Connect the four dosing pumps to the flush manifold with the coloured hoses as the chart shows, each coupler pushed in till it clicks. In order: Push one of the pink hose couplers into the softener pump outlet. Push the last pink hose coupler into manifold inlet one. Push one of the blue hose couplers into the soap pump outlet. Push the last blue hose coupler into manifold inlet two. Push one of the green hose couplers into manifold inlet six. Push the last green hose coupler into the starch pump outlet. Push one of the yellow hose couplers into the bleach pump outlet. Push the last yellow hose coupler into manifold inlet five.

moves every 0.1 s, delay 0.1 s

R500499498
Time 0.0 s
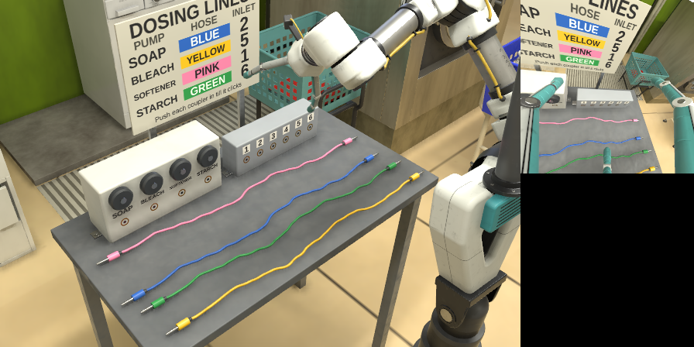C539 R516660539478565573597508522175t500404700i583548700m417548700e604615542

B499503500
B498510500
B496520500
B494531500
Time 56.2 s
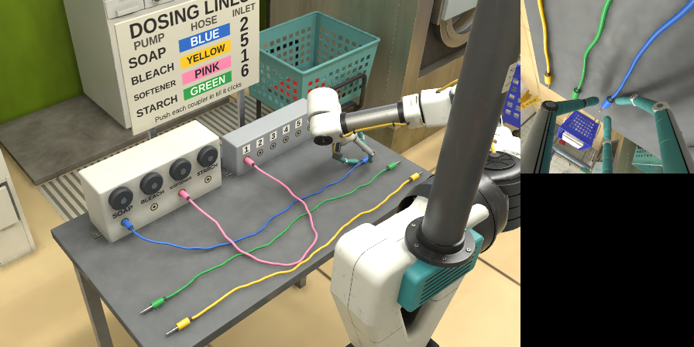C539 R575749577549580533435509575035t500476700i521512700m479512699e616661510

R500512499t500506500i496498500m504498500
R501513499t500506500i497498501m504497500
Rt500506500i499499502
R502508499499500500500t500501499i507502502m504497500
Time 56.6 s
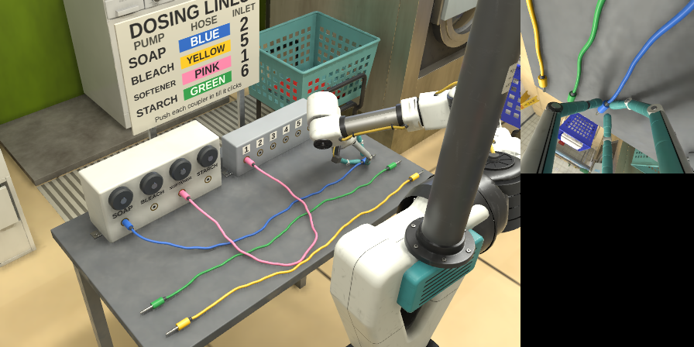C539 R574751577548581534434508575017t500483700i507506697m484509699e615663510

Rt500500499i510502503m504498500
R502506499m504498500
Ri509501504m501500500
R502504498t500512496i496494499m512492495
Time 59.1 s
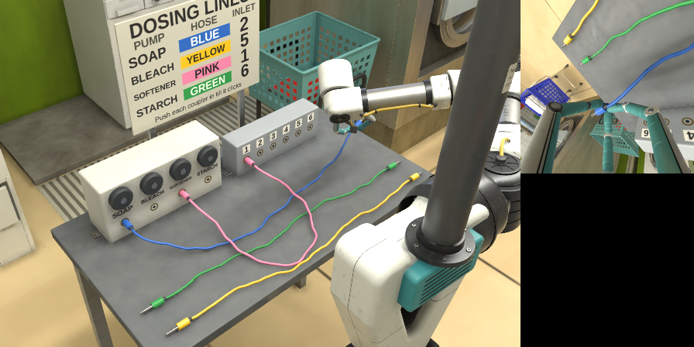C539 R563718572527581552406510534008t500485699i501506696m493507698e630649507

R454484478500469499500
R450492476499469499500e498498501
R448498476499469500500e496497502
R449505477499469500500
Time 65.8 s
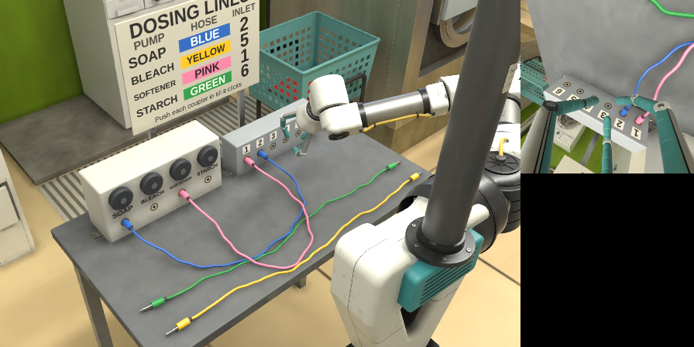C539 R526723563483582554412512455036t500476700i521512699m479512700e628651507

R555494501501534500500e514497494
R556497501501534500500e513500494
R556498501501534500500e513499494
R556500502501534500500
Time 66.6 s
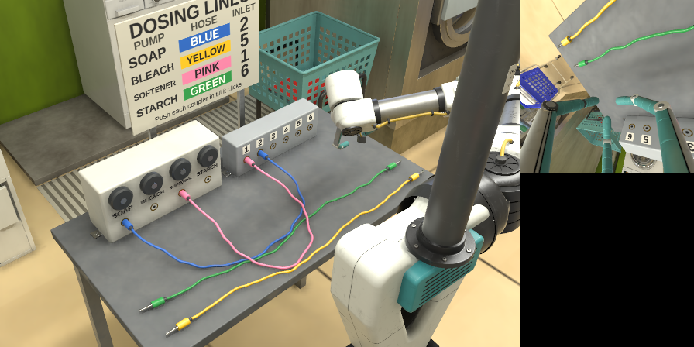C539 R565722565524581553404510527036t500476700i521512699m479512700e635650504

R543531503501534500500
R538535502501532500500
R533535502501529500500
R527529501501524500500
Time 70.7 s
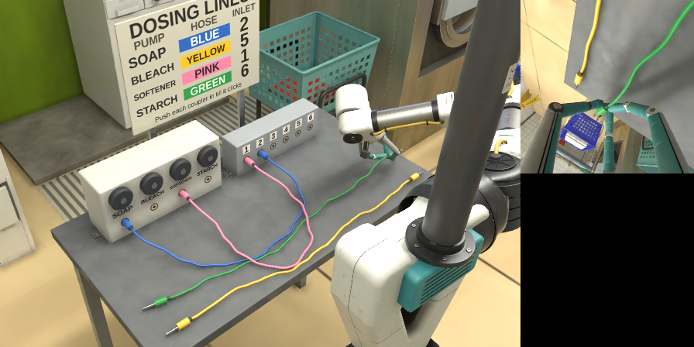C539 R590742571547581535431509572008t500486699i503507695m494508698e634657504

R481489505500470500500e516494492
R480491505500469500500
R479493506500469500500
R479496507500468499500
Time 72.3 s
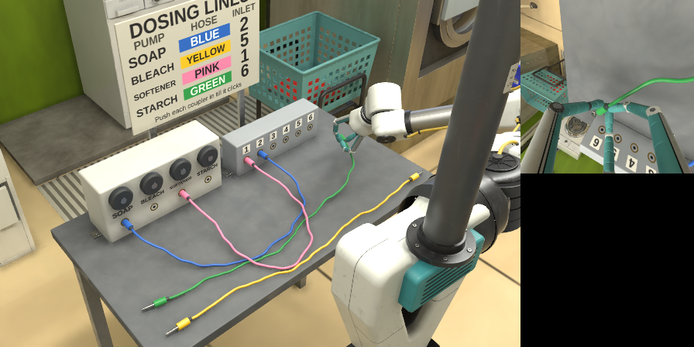C539 R560739583478581554415512448008t500487699i502507695m494508698e649652496

R479503515500481500500
R481504515501487500500
R485504512501492500500
R490504509
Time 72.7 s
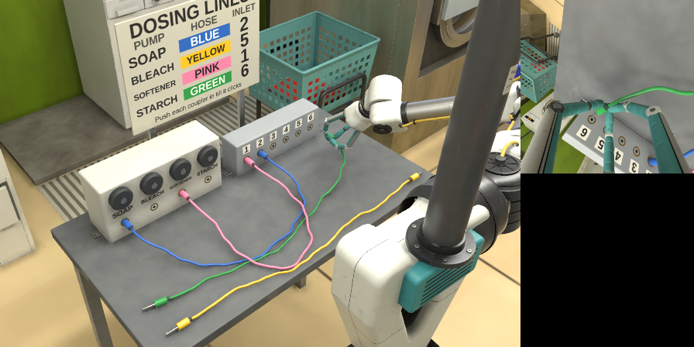C539 R552740588466581547430512430008t500487699i502507695m494508698e645651498

hold
hold
R499499499
hold
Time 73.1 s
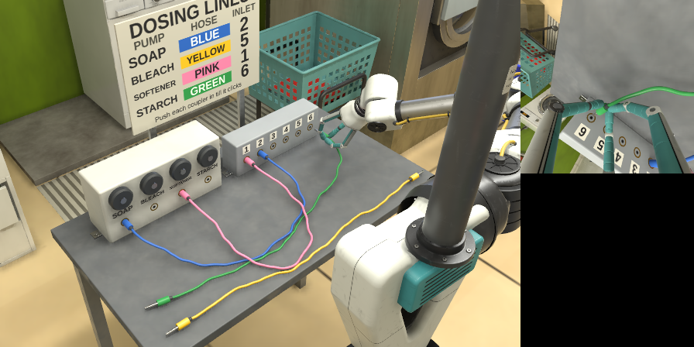C539 R550742590464581547432512427008t500487699i502507695m494508698e642652500

hold
R498499501
R496499503500499499500
R493499506500498499500
R491498508500497499500
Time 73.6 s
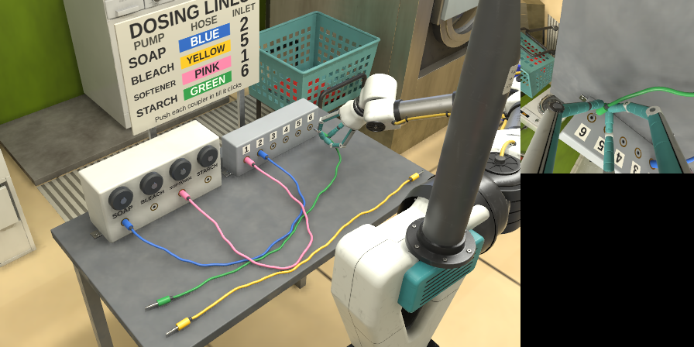C539 R549742591465581546433512427008t500487699i502507695m494508698e641652501

R490498509
R490498510
R489498511500499500500
R488498513
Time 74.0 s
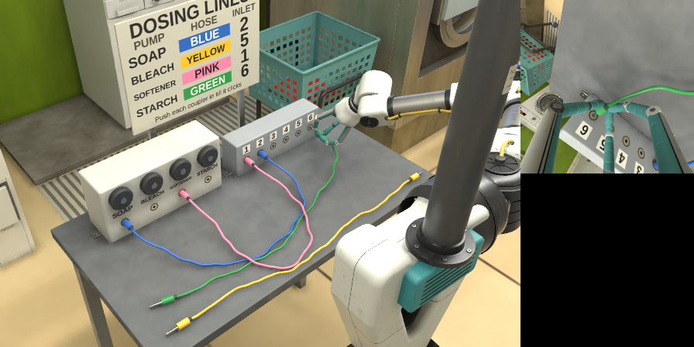C539 R546742595464581545435513425008t500487699i502507695m494508698e638652503

R486498514
R485497515t500524491i483485491m522482488
R485498514t500526490i479483489m525480486
R486498513t500528488i475480486m528477483
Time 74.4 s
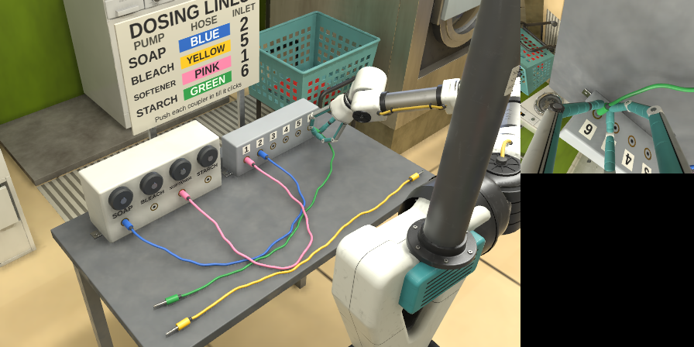C539 R544742598464582545435512425008t500488698i504508696m496509698e633652505

Rt500529487i473479485m529476482
hold
R496498502t500529488
R498498499
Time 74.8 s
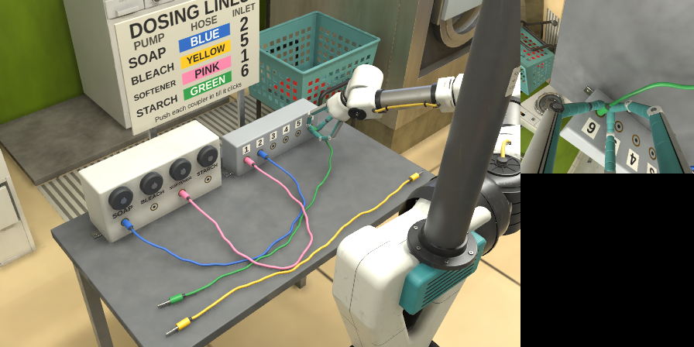C539 R542742600464582545435512425008t500488698i504508696m496510697e630652507

R500498496
R502498494
hold
hold
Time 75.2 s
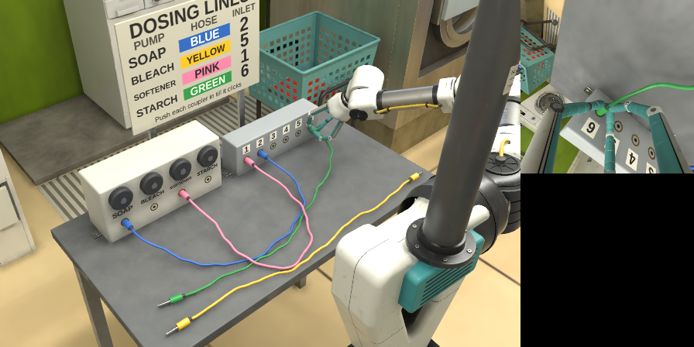C539 R542742600464582545435513425008t500488698i503508696m495509698e631652506

Rt500522492i482484491m521481488
Rt500521493i484485492m520483489
R501499496t500524491i481483490m523481487
Rt500528489i478481487m527479484
Rt500524490i481483489m524481486
Rt500512496i495491497m510489494
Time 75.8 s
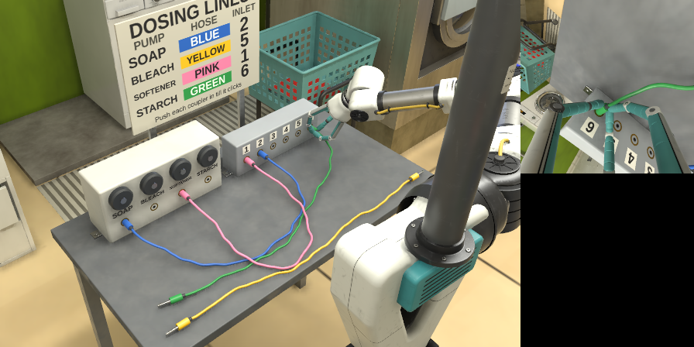C539 R542742599464581545435513425008t500487699i502507696m494508698e632652506

Rt500497500i511500502m493499500
Rt500492500i516504503m487503501
Rt500491501i519504504m486503502
Ri514504503m489503502
Rt500498501i503501501m497501501
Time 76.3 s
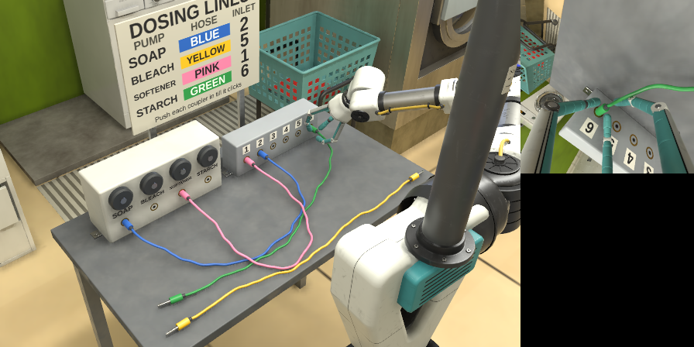C539 R543742599464581545435513425031t500478699i519511700m481511700e632652505

Rt500501500m501500500
Ri497500499
hold
R500496498
R501493496
R503487493e504493499
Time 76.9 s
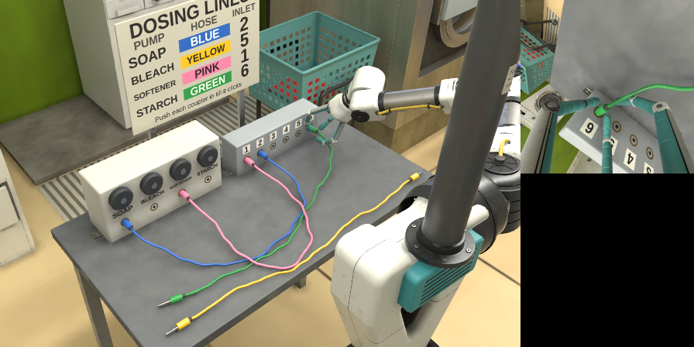C539 R543742599464582545435512425032t500478700i519511699m481511700e632652505

R504480489
R502473481500498500500t500498499i502501500m498501499
R497467470500495500500t500498500i503500500
R488465458500492500500i502500500
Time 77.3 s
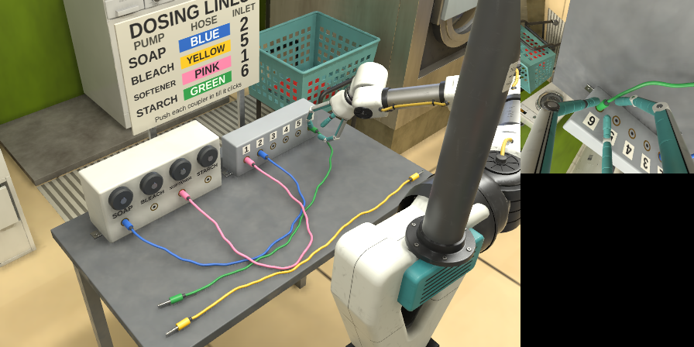C539 R544737596464581545435513425032t500478700i519512699m480511700e635650504

R477466447499489500500
R468469439499486500500
R461471434499484500500
R458474431499483500500
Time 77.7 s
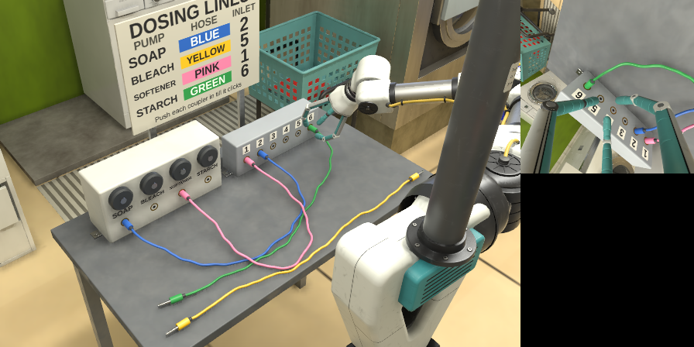C539 R538726582459581541443512419036t500476700i521512699m479512699e642647501

R457478429499483500500e501492500
R456483428499483500500
R455488427499483500500
R455493426499482500500
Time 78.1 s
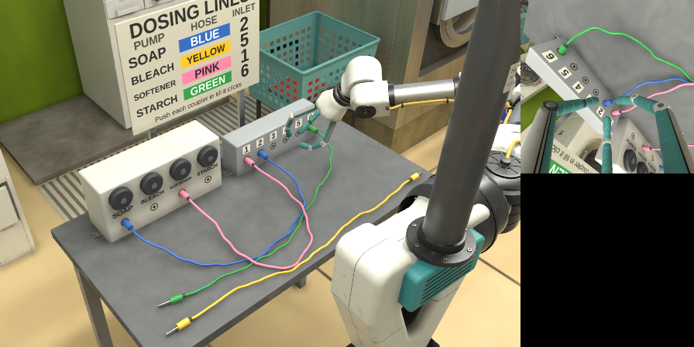C539 R524719559452582532459512410036t500476700i521512699m479512699e642645500

R455496426499482500500
R455498426499482501500
R454499426499483501500e475499513
R454499426499483501500
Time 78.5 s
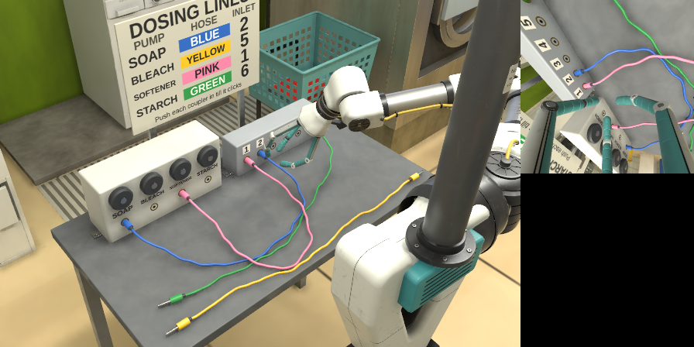C539 R509718535447582522477511403036t500476700i521512699m479512699e637645503

R454499426499483500500
R454499426499483500500
R454499426499482500500
R455502427499482500500e453503514
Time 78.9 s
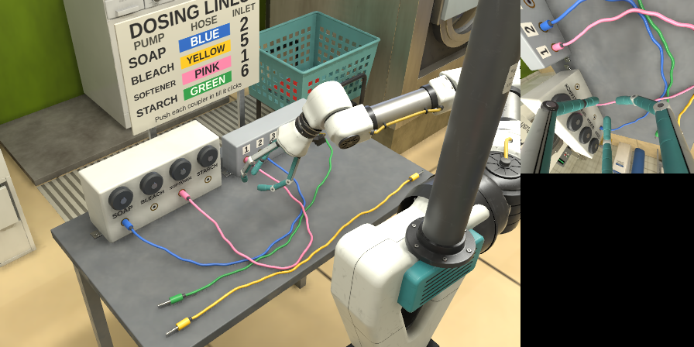C539 R494718511444582511496510401036t500476700i521512699m479512699e625645509

R455506427499483501500e450503513
R456514429499483501500e448509511
R458523431499483501500
R459531435499483500500
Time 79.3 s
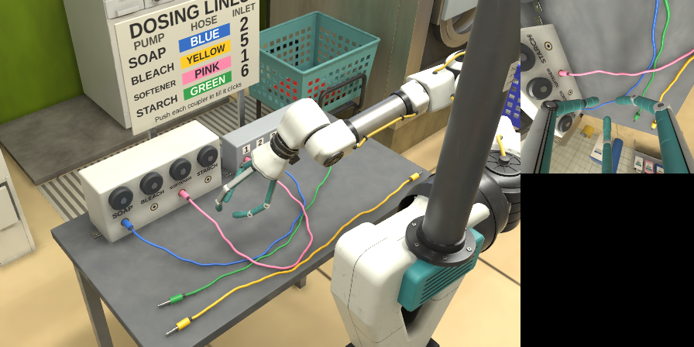C539 R480720487442582499515510402036t500476700i521512699m479512699e608646513

R460538436499483500500
R462540440500483501500
R466539445500485501500
R473532455500488501500
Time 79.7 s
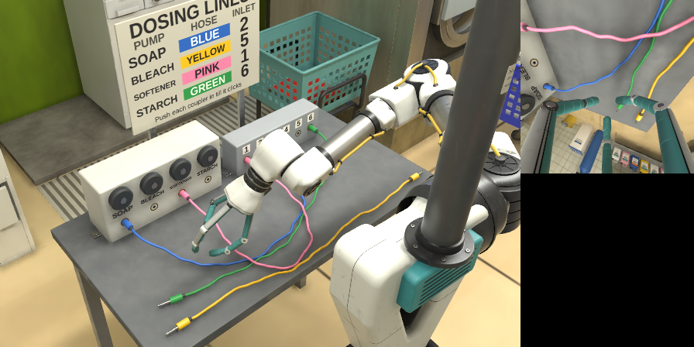C539 R467731467444582488533509406036t500476700i521512699m479512699e588655514

R480523466499491501500
R487514478
R493507488500497501500
hold
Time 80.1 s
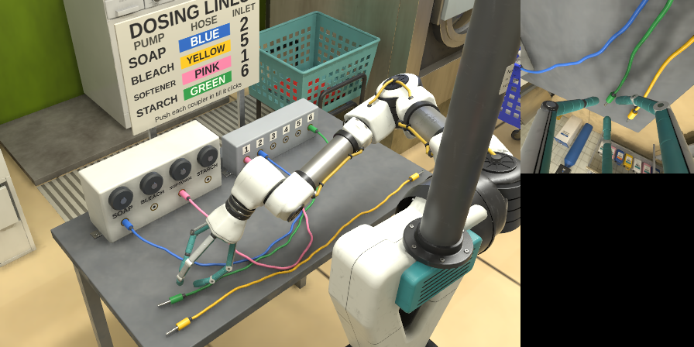C539 R459740454445581481543509410036t500476700i521512699m479512699e577662512

R499501497500499500500
hold
hold
hold
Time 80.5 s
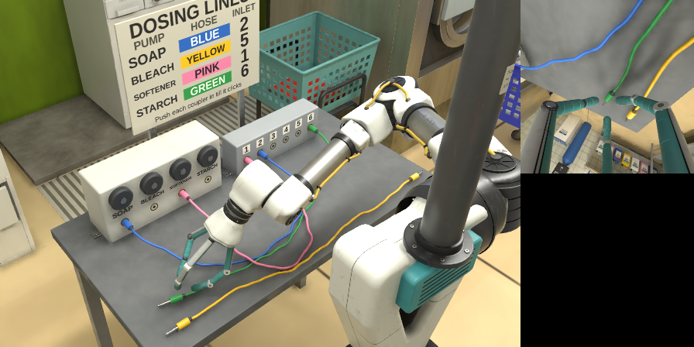C539 R459741453445581480545509411036t500476700i521512699m479512699e576662512

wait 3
R500500499
hold
hold
R499503498
R497508497500499500500
R494515495
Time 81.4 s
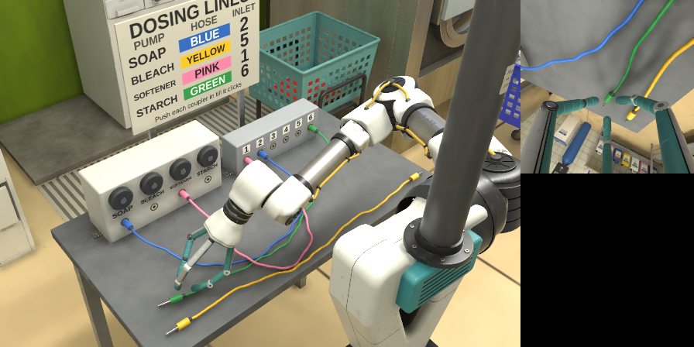C539 R459742453445581480545508411036t500476700i521512699m479512699e576662512

R492520494500498500500
R492520494
R494517495501498500500t500503499i498499500m502499500
R496514496t500506499i496498500m503498500
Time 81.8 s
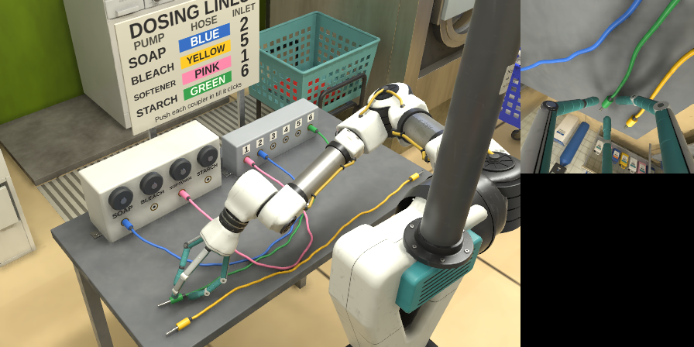C539 R457748452446581479547508412036t500476700i521512699m479512699e573666511

R498513498t500505500i496498500m503498500
R499514499500500500500t500504500i496498500m503498500
R500514499t500504500i499498501m503498500
R499512499t500504500i501499502m503498500
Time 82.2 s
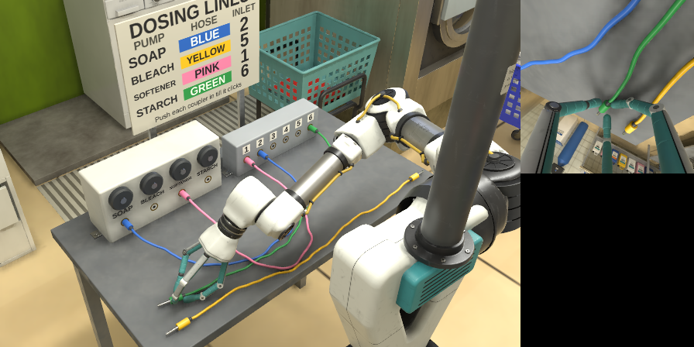C539 R456751451446581479547509412020t500482699i509507696m482510699e572669510

R499509499t500499501i508502504m503498501
Rt500499500m503499500
Rm504498500
Rm505498500
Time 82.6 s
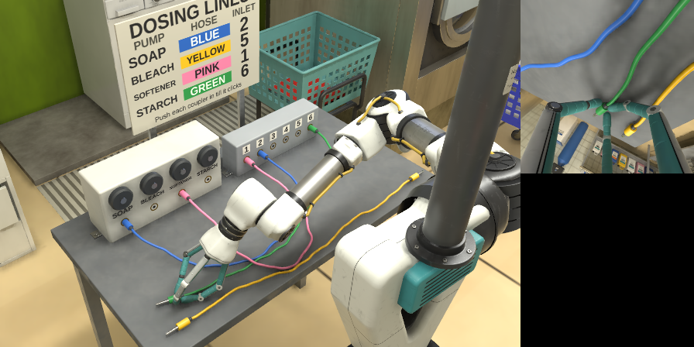C539 R456752451446581479547509412014t500482700i503506695m486508699e572670509

R499505499m504498500
R499498499m504498500
R498489499t500506498i502497502m507495497
R499478499t500518493i489490495m520488490
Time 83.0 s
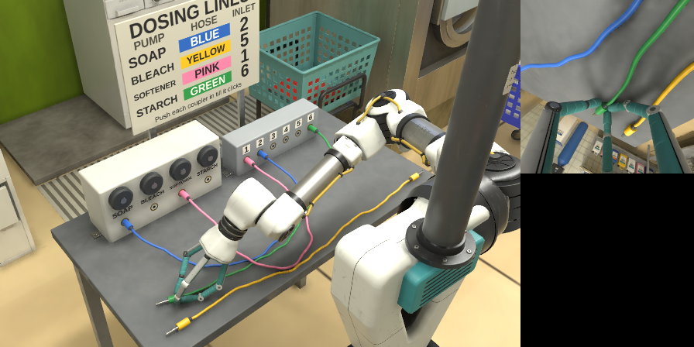C539 R456752451446581479547509412012t500481700i504506696m490506700e572669509

R499470498t500528488i472481484m530481483
R500474498t500522492i476486487m519485489
R500483498t500519493i482487491m520485489
hold
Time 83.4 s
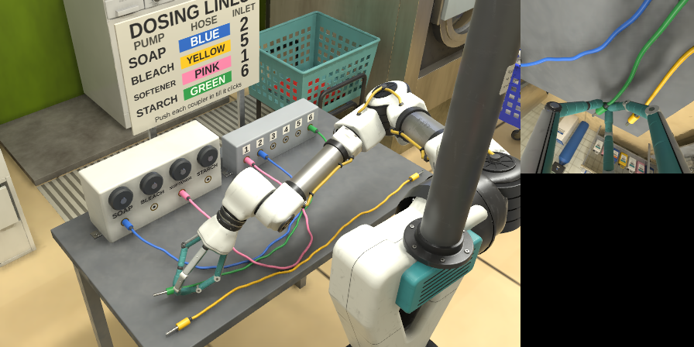C539 R456745451446581479547509412007t500485698i504505696m495506697e572665511

R500497499
hold
hold
R501493501500502500500
R502485504500505500500
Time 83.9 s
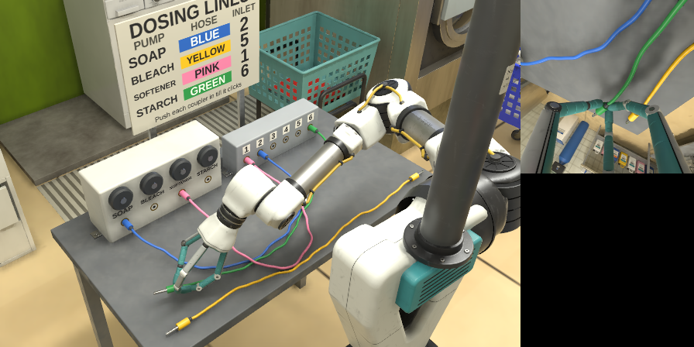C539 R456744451446581479547509412007t500485698i504505696m495506697e572664511

R504471509500509500500
R506459514501514499500e512478506
R508445519501518499500e512470506
R510436524501522499500e514465506
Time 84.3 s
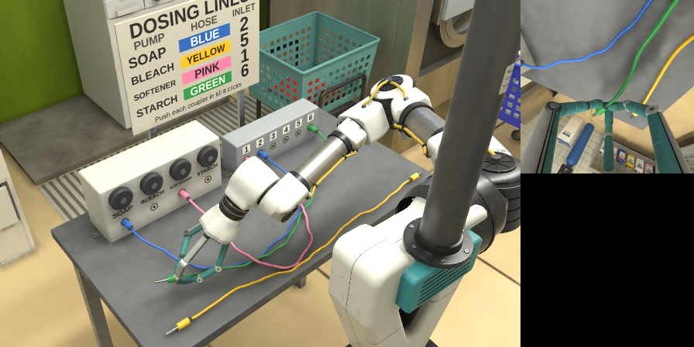C539 R457736454444581483540508409007t500485698i504505696m495506697e574661512

R512434528501524499500t500521493i480486490m522484488e517463506
R514438534501525499500
R516450542501526498500t500524491i477484487m525482486
R518463550500526498500t500521493i480486490m522484489
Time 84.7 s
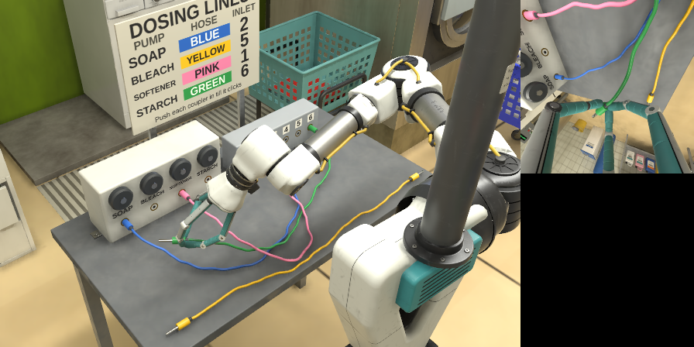C539 R460717464443582498516509402007t500485698i504505697m495507697e579649514

R521478559500526498500
R524489565501525499500t500519494i482487491m520485490
R524501567501525499500m520484489
R523511565501526499500t500520493e525506500
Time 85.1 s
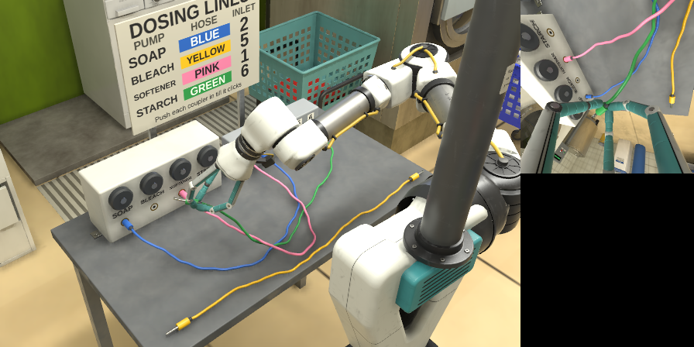C539 R467708484446583514488509401007t500485698i504505697m495507698e587644515

R521525559501526498500e518512500
R519537554501526498500e509520499
R516549547501525498500e503527499
R514557543501525499500e498532498
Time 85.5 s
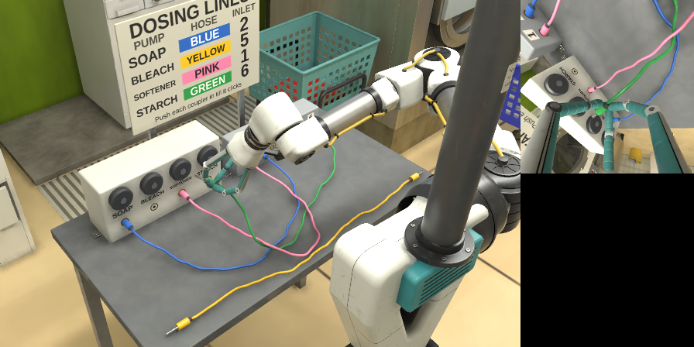C539 R474714505453584529461510409007t500485698i504505697m495507698e593647515

R509557539502523499500
R505553536502520499500
R499543530501514499500
R496533525501510500500
